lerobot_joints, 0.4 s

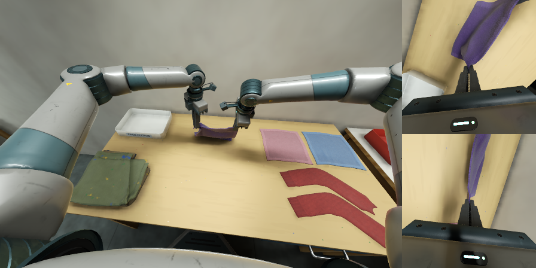R joints 100 32 -108 112 -106 72 -6, 628 -125 983, 31 0 -95, 95 0 31, 3. L joints 91 23 -95 92 91 -85 17, 633 76 979, -1 0 -100, -79 -62 1, 4. Torso joints 749. Base. Head 5 48. Camera 136 7 1472, 66 6 -75, 9 -100 0
{"right_j1.pos": 99.7, "right_j2.pos": 31.5, "right_j3.pos": -108.3, "right_j4.pos": 112.0, "right_j5.pos": -105.7, "right_j6.pos": 72.1, "right_j7.pos": -5.7, "right_grip.pos": 2, "left_j1.pos": 91.0, "left_j2.pos": 23.0, "left_j3.pos": -95.3, "left_j4.pos": 91.9, "left_j5.pos": 90.9, "left_j6.pos": -85.0, "left_j7.pos": 17.0, "left_grip.pos": 3, "t1.pos": 749.2, "forward.pos": 0.0, "left.pos": 0.0, "turn_left.pos": 0.0, "pan.pos": 5.1, "tilt.pos": 48.0}

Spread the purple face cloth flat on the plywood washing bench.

{"right_j1.pos": 95.0, "right_j2.pos": 32.8, "right_j3.pos": -111.5, "right_j4.pos": 125.5, "right_j5.pos": -123.9, "right_j6.pos": 75.2, "right_j7.pos": 10.9, "right_grip.pos": 0, "left_j1.pos": 87.8, "left_j2.pos": 25.5, "left_j3.pos": -96.9, "left_j4.pos": 101.6, "left_j5.pos": 86.7, "left_j6.pos": -82.6, "left_j7.pos": 24.8, "left_grip.pos": 1, "t1.pos": 749.2, "forward.pos": 0.0, "left.pos": 0.0, "turn_left.pos": 0.0, "pan.pos": 5.1, "tilt.pos": 48.0}
